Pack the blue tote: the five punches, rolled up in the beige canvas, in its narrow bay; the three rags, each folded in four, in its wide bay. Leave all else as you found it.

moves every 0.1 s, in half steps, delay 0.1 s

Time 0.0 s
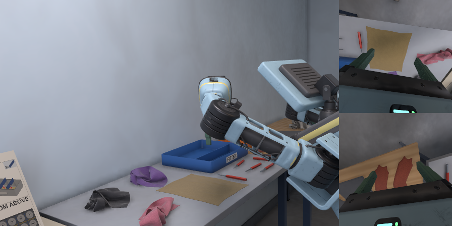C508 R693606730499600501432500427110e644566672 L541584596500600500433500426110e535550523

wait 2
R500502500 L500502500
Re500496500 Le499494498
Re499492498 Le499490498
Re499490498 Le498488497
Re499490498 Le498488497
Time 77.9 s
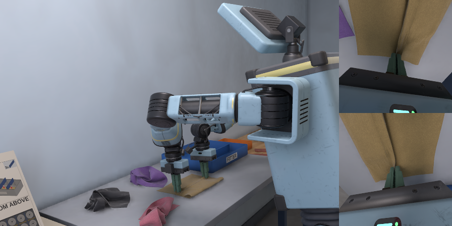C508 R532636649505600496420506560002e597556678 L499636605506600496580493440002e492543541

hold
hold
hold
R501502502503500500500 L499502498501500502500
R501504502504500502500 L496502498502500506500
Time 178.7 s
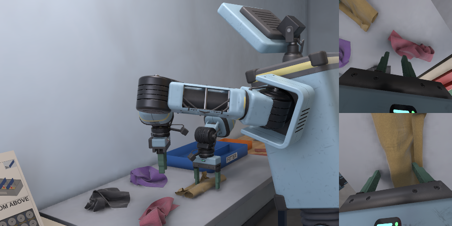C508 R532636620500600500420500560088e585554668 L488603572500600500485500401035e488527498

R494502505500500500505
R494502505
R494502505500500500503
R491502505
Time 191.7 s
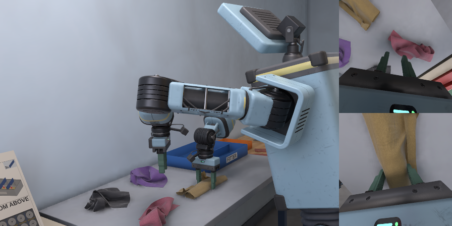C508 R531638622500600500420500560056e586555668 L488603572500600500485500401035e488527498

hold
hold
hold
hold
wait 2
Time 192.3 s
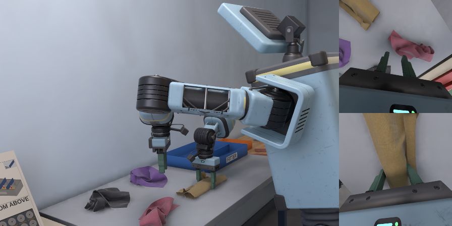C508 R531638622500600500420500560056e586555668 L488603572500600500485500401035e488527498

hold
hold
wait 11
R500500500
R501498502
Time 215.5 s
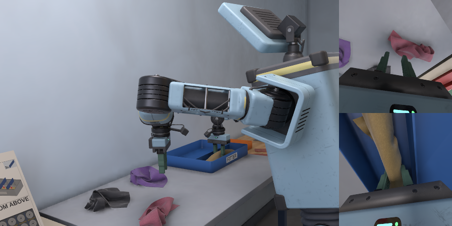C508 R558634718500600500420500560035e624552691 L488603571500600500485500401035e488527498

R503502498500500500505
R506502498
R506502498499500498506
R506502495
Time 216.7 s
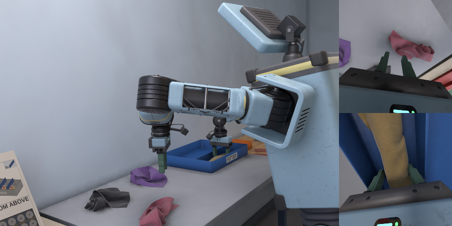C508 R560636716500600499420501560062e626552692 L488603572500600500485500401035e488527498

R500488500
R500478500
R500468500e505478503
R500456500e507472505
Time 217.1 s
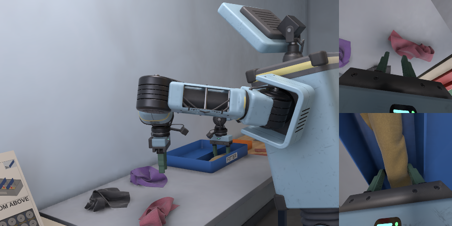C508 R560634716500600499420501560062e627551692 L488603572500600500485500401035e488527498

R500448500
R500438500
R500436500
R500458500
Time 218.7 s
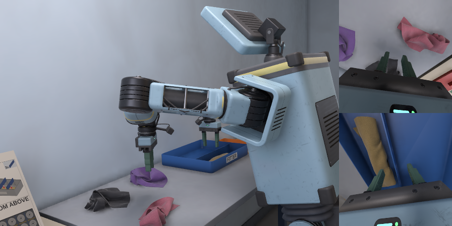C508 R548618725501600499420501560062e619542702 L475604581501600500485500401035e477527507

hold
hold
hold
hold
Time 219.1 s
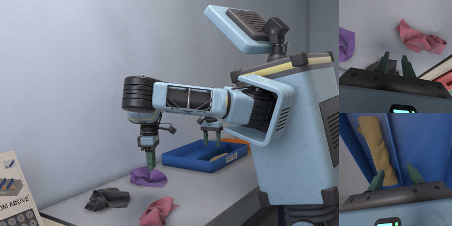C508 R550618725501600499420501560062e620542701 L477604580500600500485500401035e477527506

hold
hold
L498504497
L494518479500506500500
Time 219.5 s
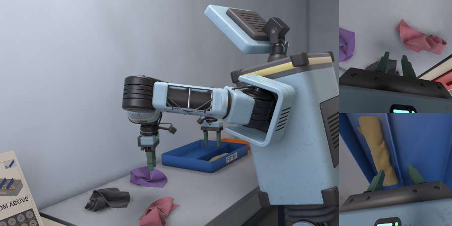C508 R550617724500600499420501560062e620542701 L477603580500600500485500401035e477527506

L489534460500514500500
L486544450500516500500
L484544451500516500500
L484544451500516500500
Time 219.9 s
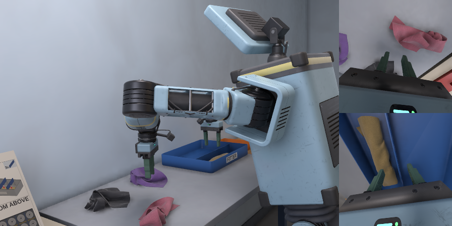C508 R550617724500600499420501560062e620542701 L475609573500600500477500403035e478531500

L486542453498516501500
L487544451498514501500
L486544450500516500500
L484544451500516500500
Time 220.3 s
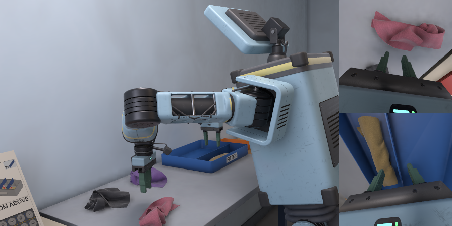C508 R550617724500600499420501560062e620542701 L472619562500600500466500406035e480536492

L485540456500514500500
L492526471500508500500
hold
hold
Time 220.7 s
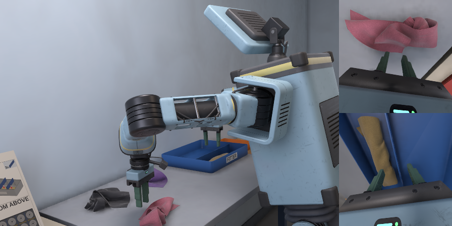C508 R550617724500600499420501560062e620542701 L469627553500600500457500410035e482539485

hold
L500514500
L500526500
L501532502
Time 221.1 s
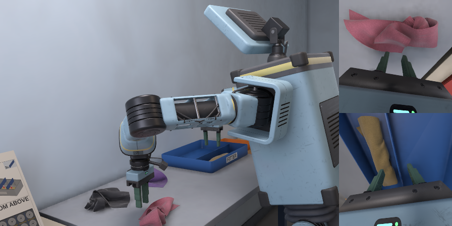C508 R550617724500600499420501560062e620542701 L469628553500600500457500410035e482540485

L501532502
L502532499
L502528499
L500518500
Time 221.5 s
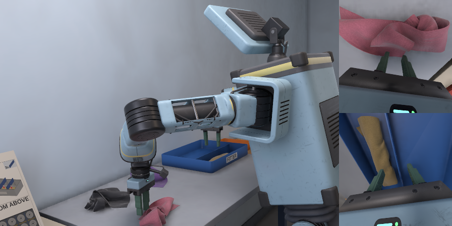C508 R550617724500600499420501560062e620542701 L469635553500600500457500410035e481542488

hold
hold
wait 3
L500502500498502501500
L500504500
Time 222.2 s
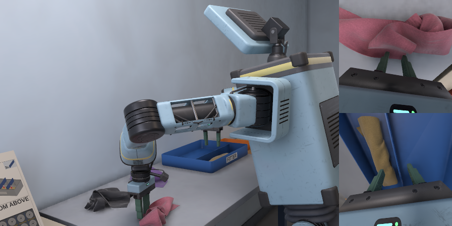C508 R550617724500600499420501560062e620542701 L469637553500600500457500410035e481543488

L502506499500500500500
L500506500
L500504500
L500506500
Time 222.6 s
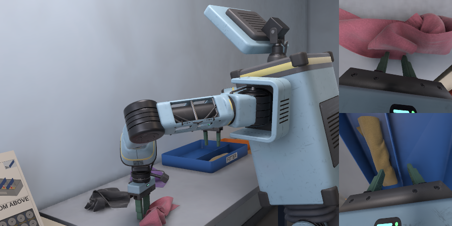C508 R550617724500600499420501560062e620542701 L469638553500600500457500410035e480544489

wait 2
L500506500500500500490
L502504503
L505504509500500500490
L506504511
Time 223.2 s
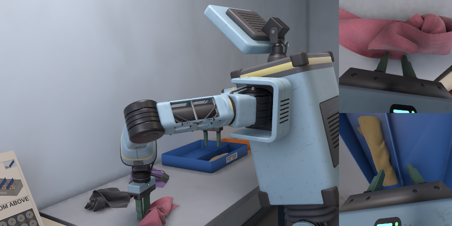C508 R550618724500600499420501560062e620542701 L470638554499600500457499410035e480544489

L505504509500500500490
L505504506500500500490
L505504506500500500490
L504504505500500500493
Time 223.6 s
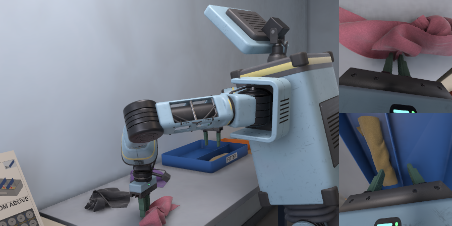C508 R550617724500600499420501560062e620542701 L471638556499600500457499410012e480544491

L502504503500500500494
hold
L500504500
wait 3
L498492501
L498482501502500499500
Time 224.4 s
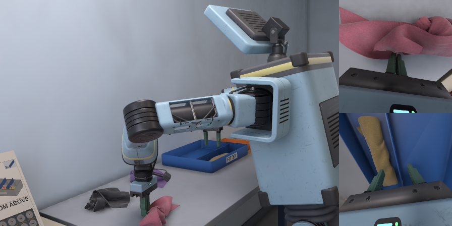C508 R550617724500600499420501560062e620542701 L471638556499600499457499410004e479544491

L495472504502500499495
L494468505
R500500500 L492466506
L491462507
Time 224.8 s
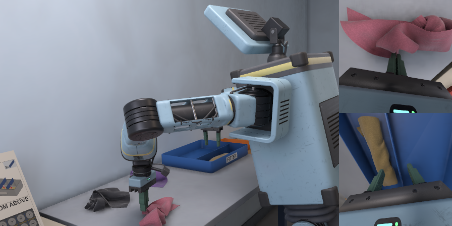C508 R550617724500600499420501560062e620542701 L470633557500600500457500410003e480542490

L486458508
L481456512
L478454515
L478450517
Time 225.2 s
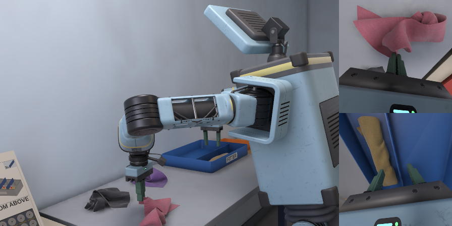C508 R550617724500600499420501560062e620542701 L467624559500600500457500410003e480539489

L475444520e497474512
L470442521
L467438523
L469440522
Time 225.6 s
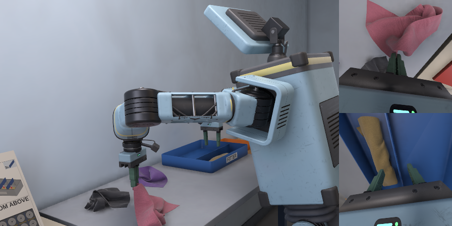C508 R550617724500600499420501560062e620542701 L462612563500600500457500410003e480534492

L480462516
L494488505
L500500500
hold
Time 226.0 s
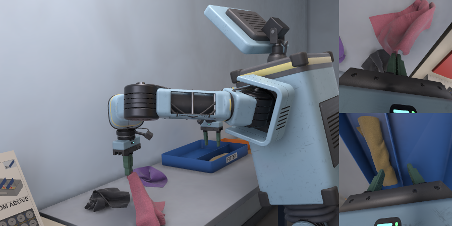C508 R550617725500600499420501560062e620542701 L457604566500600500457500410003e479532495

hold
hold
hold
hold
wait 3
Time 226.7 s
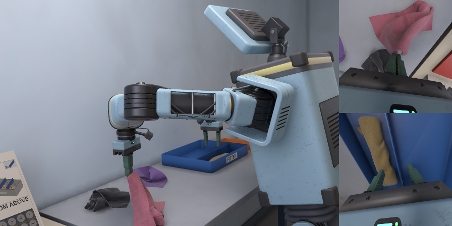C508 R550617724500600499420501560062e620542701 L457604566500600500457500410003e479532495

hold
L501500502 B500501500
L504500505 B501503500
L508500507 B501505500
L510502510 B501507500
L513502513 B502509500
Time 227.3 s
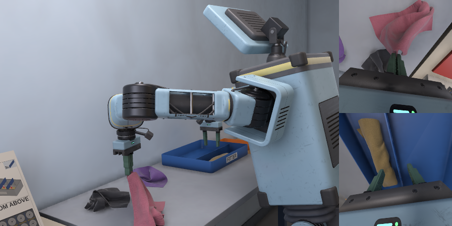C508 R549617724500600499420501560062e619542701 L457604566500600500457500410003e478532494

L517500515 B502511501
L518500516502500499500 B502512501
L519500518 B502513501
L522500521 B503514500
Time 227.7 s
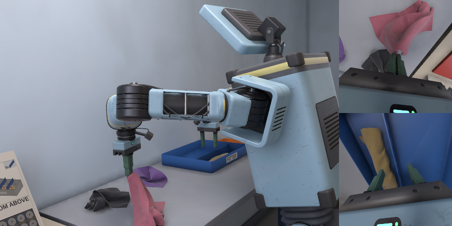C508 R545617720500600499420501560062e615542697 L457604566500600501457501410003e474531493

L525500521e496490521 B503515500
L522500521 B503516500
L522500521 B503516501
L523500520 B503515501
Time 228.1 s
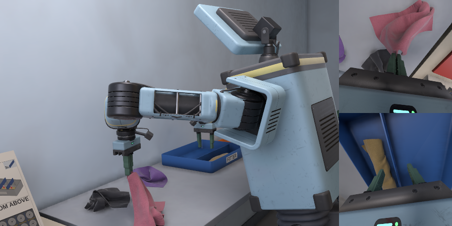C508 R539617715500600499420501560062e610543693 L457604566500600501457501410003e469530492

L523500520 B503514501
L522500521500502500500 B503514500
L520500520 B503513500
L518500516 B502511500
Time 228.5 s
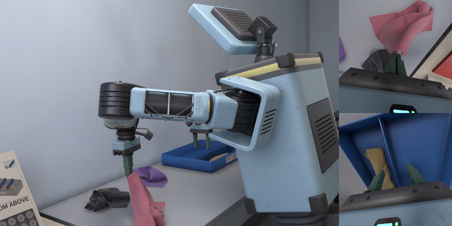C508 R534617711500600499420501560062e605542689 L457604566500600500457500410003e463530492

L516500513 B502510501
L514500512 B501508501
L509500508 B501506500
L505500506 B501504500
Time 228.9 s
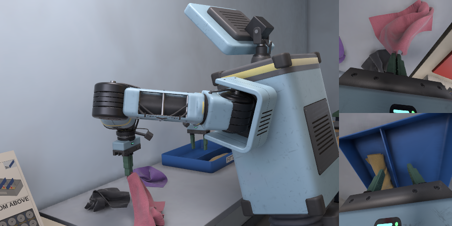C508 R531617708501600499420501560062e601542686 L457604566500600501457501410003e459530491

hold
L501500502
hold
hold
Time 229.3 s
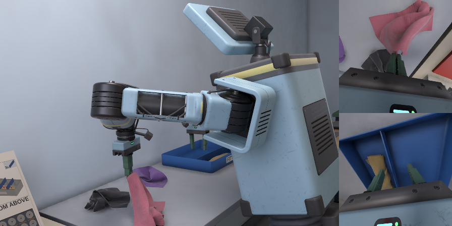C508 R530617708500600499420501560062e601542685 L457604566500600501457501410003e459530491

hold
hold
R495492468500494500496
R492482435500486500493
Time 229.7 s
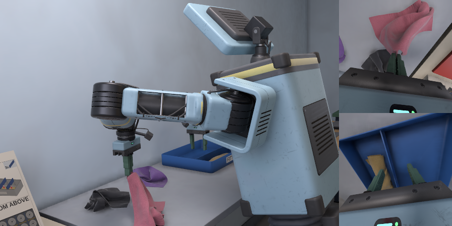C508 R530617707501600499419501559062e601542685 L457604566500600501457501410003e459529491

R489478422500482500500
R486482422500484500496
R485486423500484500500
R484488421500484500497
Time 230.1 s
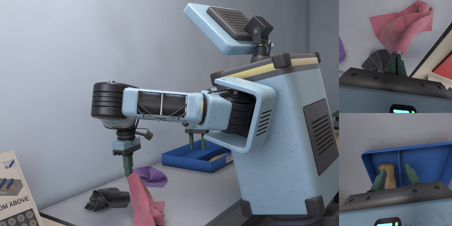C508 R528613690500600500413500549051e602540685 L457604566500600501457501410003e459529491

R481488421500484500500
R479490422500484500496e475488494
R478494421498482501500e468488492
R476498422498484501500
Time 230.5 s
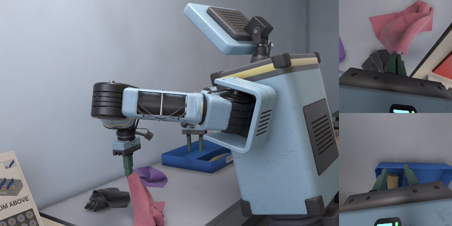C508 R523611673500600500407500537044e598538684 L457604566500600500457500410003e459530491

R475500423500486500500
R472502423500488500500
R470502420500488500500
R470504420500488500497
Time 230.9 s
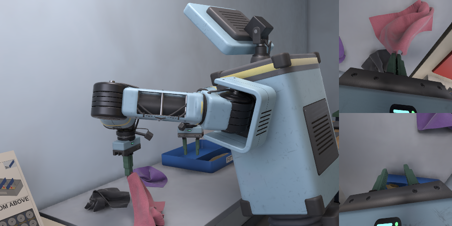C508 R518611656500600500404500528044e589537682 L457604566500600500457500410003e459529492

R468506421500490500500
R467510419498490501496e441502470
R465510420498488501500e438502467
R465510420500488500500e437506463
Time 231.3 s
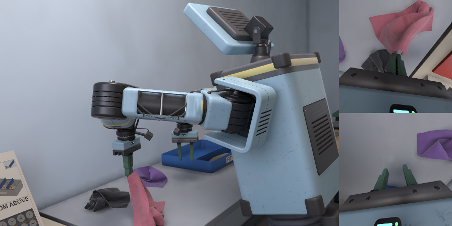C508 R510613638500600500402500519040e576538676 L457604566500600501457500410003e459529492

R464514419500488500500e437512458
R461514419500490500500e439512451
R461520419500490500500e439516449
R460518420498488501496e441516445
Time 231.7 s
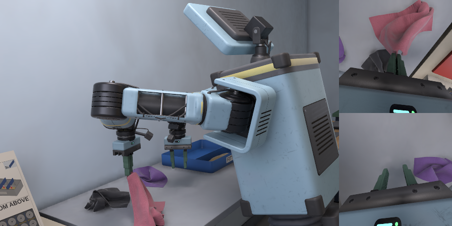C508 R502616621500600501401500511040e562540667 L457604566500600501457501410003e459529491

R458522418498488501500
R454522416498488501500
R456526418500490500500
R453526418500490500500
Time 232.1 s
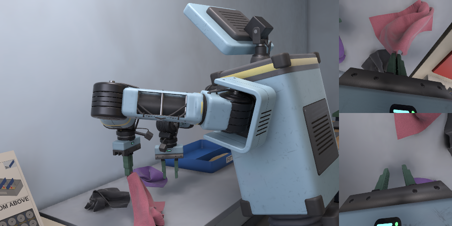C508 R492621603500600500400500502036e549545654 L457604566500600500457500410003e459529491

R450528417500488500500
R455530423498488501500
R472520451
hold
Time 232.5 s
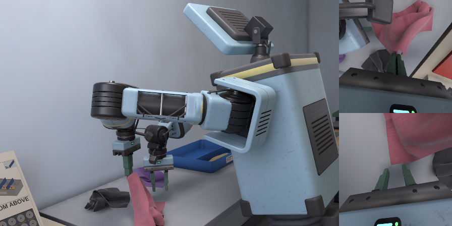C508 R483627586501600500400501494036e539551635 L457604566500600500457501410003e459530492

hold
hold
R500500500
hold
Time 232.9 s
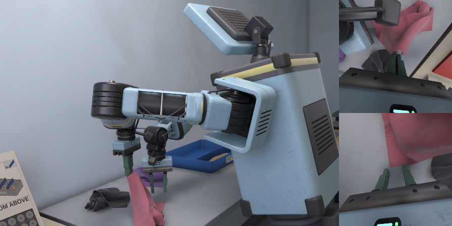C508 R482627585500600500400500494036e539552633 L457604566500600501457501410003e459530491

R500506500
R500520503
R498530504
R497532505503500500500
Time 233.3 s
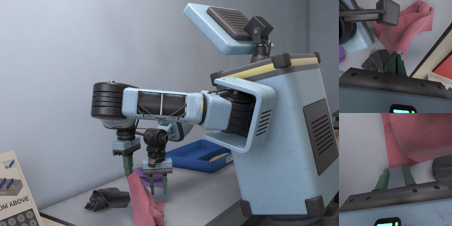C508 R482630586500600499400500494036e539553633 L457604566500600501457501410003e459530491

R497532505
R500532503
R500524503
R500510503
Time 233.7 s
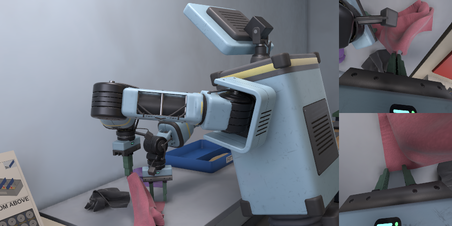C508 R482637587500600501400500494036e539557631 L457604566500600501457501410003e459530491

R500502503
R498500501500500500497
R500500500500500500496
hold
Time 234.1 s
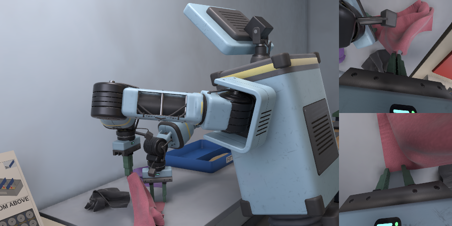C508 R481637587500600501400500494032e539558631 L457604566500600501457501410003e459530491

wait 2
R500502500
R500504500500500500503
R500504500
R500504500
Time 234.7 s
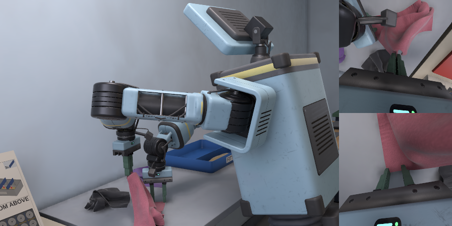C508 R482638587500600501400500494032e539558631 L457604566500600501457501410003e459530491

hold
hold
hold
R497504500500500500490
R493504501
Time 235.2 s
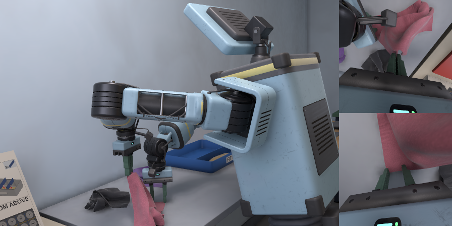C508 R481638587500600501400500494033e539558631 L457604566500600500457501410003e459530491

R490504500500500500490
R489504499
R492504499500498500493
R492504499
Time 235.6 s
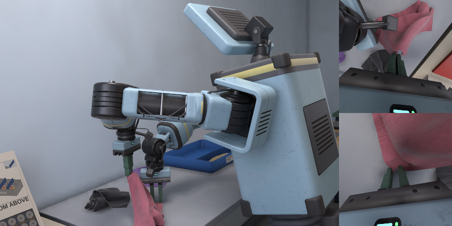C508 R479638587500600500400500494010e538558630 L457604566500600500457501410003e459530491

R494504499500500500495
R497504500500500500495
hold
R500504500
hold
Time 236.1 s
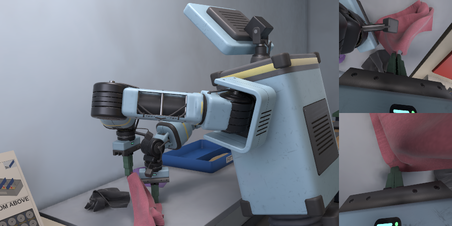C508 R478638587500600500400500493000e538559629 L457604566500600501457501410003e459530491

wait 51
R500492500
R500486500499502498517
R501482502
R503482500500500500531
